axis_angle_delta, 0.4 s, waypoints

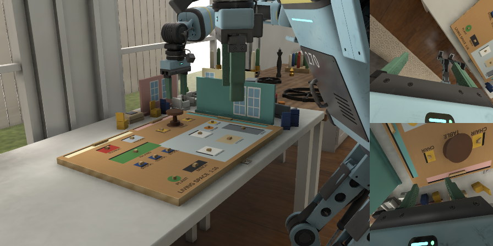R 498 -308 104, 1 0 -100, 64 77 0, 66. L 385 376 269, 0 1 -100, 0 -100 -1, 110. Base. Camera 458 977 393, 1 -95 -30, -100 0 -3

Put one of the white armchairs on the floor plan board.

right position: -1.0 -16.1 -3.0; rotation: 0.05 0.03 -1.00 6.6
left position: 0.0 0.0 0.1; rotation: 0.20 -0.98 0.09 0.1
base: 0.0 0.0 0.0
